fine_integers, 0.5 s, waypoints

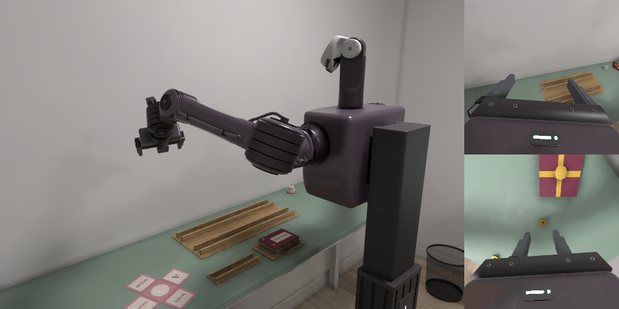R 500 -580 93, 0 0 -100, 72 -69 0, 46. L 396 475 420, 78 -29 -56, -30 -95 8, 110. Base. Camera -536 871 648, 79 -57 -25, -59 -81 -3
49988,-58021,9336,28869,12351,32,4619,39626,47471,42041,25740,-3450,13532,11000,0,0,0

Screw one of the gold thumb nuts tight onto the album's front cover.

50253,-58357,8919,28907,12372,-14,4618,40029,46928,42080,25781,-3498,13498,11000,71,-67,-5
